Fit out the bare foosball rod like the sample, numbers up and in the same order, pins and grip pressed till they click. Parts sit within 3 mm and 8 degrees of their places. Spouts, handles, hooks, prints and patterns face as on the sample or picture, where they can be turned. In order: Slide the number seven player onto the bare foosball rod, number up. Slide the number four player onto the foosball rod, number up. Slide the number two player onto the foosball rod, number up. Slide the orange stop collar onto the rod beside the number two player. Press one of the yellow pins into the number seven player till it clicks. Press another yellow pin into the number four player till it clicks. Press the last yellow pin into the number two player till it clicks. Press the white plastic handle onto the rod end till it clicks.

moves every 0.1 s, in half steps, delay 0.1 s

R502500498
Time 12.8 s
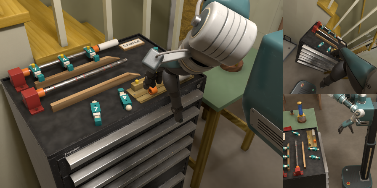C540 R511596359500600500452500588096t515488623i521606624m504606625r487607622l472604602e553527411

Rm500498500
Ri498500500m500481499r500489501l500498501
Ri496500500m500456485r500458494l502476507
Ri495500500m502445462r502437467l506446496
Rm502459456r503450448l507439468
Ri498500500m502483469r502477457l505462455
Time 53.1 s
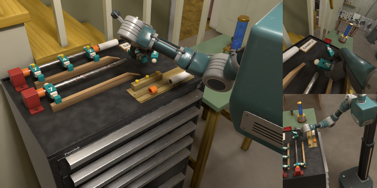C540 R496649489476592530577499564014t515525624i515564625m507545563r490543556l478542551e563626427

R493530493e492502490
R497516493e496500497
R499504496t502517496
R501498496500500500500
R501498496
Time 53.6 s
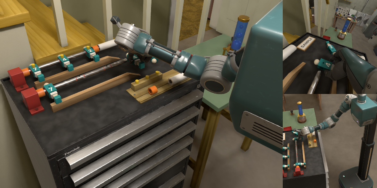C540 R495654488475592531579501561014t515525624i515564625m507545563r490543556l478542551e562626425

R499498496
R493498493
R488498487
R485498485
R483498484502500500500
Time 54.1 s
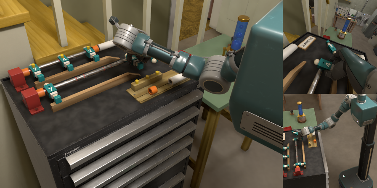C540 R493654487475592531579501561014t515525624i515564625m507545563r490543556l478542551e560626424

R481498482
R478498479
R465498471
R451498460
R435498446
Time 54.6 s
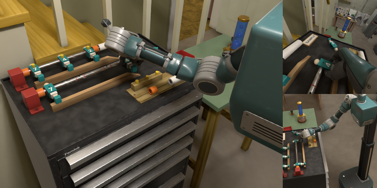C540 R484654480475591532580500561014t515526624i515564625m507545563r490543556l478542551e553625421

R424498440
R423498438e433468477
R423498436e437458490
R423498438e438448496
R425498438e434440493
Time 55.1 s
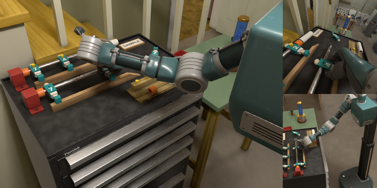C540 R465654466475591532580500561014t515526624i515564625m507545563r490543556l478542551e539619416

R428498441e432436484
R435498448e434434475
R453498460e446444475
R471498474e463456482
R488498487
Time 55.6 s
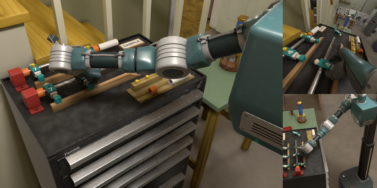C540 R448654453476591533580500560014t515526624i515564625m507545563r490543556l478542551e523603411

hold
R502498498
hold
hold
R502496498t502513497i502488497
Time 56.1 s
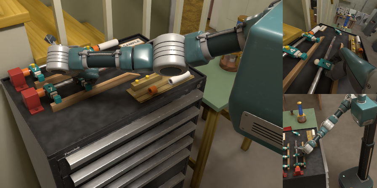C540 R447654452475591532580500561014t515525624i515564625m507545563r490543556l478542551e520600410

Rt501504499i501496499
R502496498t500499500i500501500
Rt500499500i500501500e495488505
Rt500498500i500501500
R502494498t500498500i500502500
